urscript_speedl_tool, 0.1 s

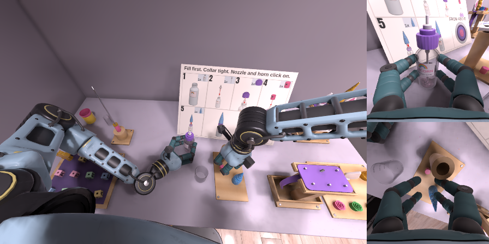R 155 479 190, 0 100 0, 88 0 47, 24, tips 19 -20 131, 19 20 131, -19 20 131, -19 -21 131. L 22 513 288, 68 15 72, 73 0 -68, 33, tips 19 24 131, 19 -25 131, -19 -26 131, -19 25 130. Base. Head 17 52. Camera 559, 0 79 62, 100 0 0

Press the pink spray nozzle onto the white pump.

speedl(in_tool([0.000, 0.000, 0.000, 0.00, 0.00, 0.00]), a=5) # right
rq_move(199) # right
set_thumb([0.000, 0.000, 0.000]) # right
set_index([0.000, 0.000, 0.000]) # right
set_middle([0.000, 0.000, 0.000]) # right
set_ring([0.000, 0.000, 0.000]) # right
speedl(in_tool([0.000, 0.000, 0.000, 0.00, 0.00, 0.00]), a=5) # left
rq_move(213) # left
set_thumb([0.000, 0.000, 0.000]) # left
set_index([0.000, 0.000, 0.000]) # left
set_middle([0.000, 0.000, 0.000]) # left
set_ring([0.000, 0.000, 0.000]) # left
set_base([0.000, 0.000, 0.00])
set_head([0.00, 0.00])
